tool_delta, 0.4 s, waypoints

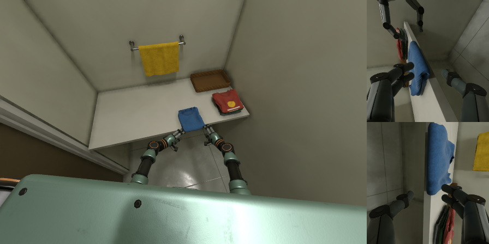R 161 766 420, -37 47 80, -20 -88 43, 55, tips 0 -36 145, 12 35 146, -12 36 146. L -11 766 385, 69 43 58, -33 90 -28, 55, tips 0 36 145, 12 -35 147, -12 -35 147. Base. Head 5 57. Camera 790, 0 84 54, 100 0 0

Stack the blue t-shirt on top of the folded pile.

R491516551499500500501t500500500i500500500m500500500 L476486553499500501501t500500500i500499500m500500500 B500500500
